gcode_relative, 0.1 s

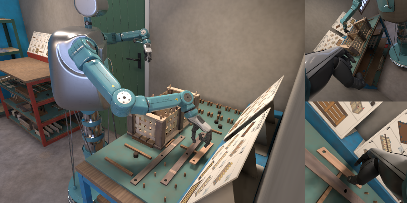R 566 -442 91, -7 -7 -99, 75 -66 0, 25, tips 15 19 125, 15 74 125, 6 44 74. L 401 351 280, 0 0 -100, -24 97 0, 25, tips 17 -19 107, 17 -75 107, 6 -43 74. Base. Camera 239 -1161 655, 12 90 -43, 99 -13 2

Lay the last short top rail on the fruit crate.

T1 G91 G1 X0.0 Y-1.4 Z-5.1 A0.0 B0.0 C0.0 S25.0
T2 G91 G1 X0.0 Y0.0 Z0.0 A0.0 B0.0 C0.0 S25.2
